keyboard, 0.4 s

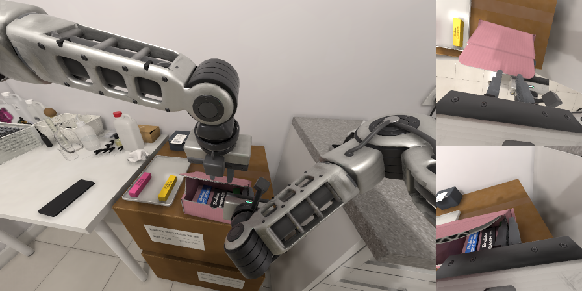R 90 362 291, 20 42 89, 98 0 -22, 2. L 7 245 243, 6 96 28, 98 0 -22, 30. Base. Camera 1206, 0 55 83, 100 0 0

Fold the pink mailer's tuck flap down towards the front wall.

R> x2 L> a1 f15 w6
